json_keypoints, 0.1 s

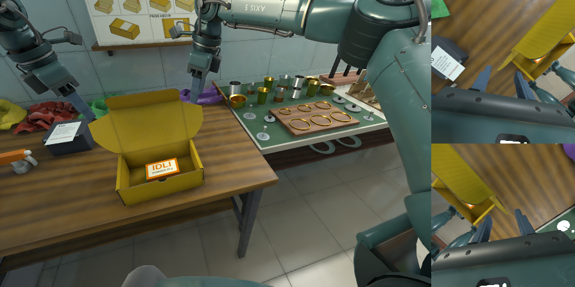R 592 -138 213, 11 20 -97, 87 -50 -1, 50. L 590 148 213, 11 -19 -97, -87 -50 0, 50. Base. Camera 110 -28 439, 72 -25 -64, -33 -95 0
{"right": {"points": [578.9, -162.8, 329.7, 561.5, -121.0, 213.2, 622.4, -155.8, 212.7]}, "left": {"points": [576.7, 171.3, 330.2, 559.8, 130.5, 213.2, 620.8, 165.6, 213.3]}, "base": [0.0, 0.0, 0.000]}

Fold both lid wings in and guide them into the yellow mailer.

{"right": {"points": [579.0, -162.2, 326.6, 561.5, -120.4, 210.1, 622.5, -155.2, 209.6]}, "left": {"points": [576.4, 170.8, 327.2, 559.7, 129.9, 210.2, 620.6, 165.3, 210.3]}}
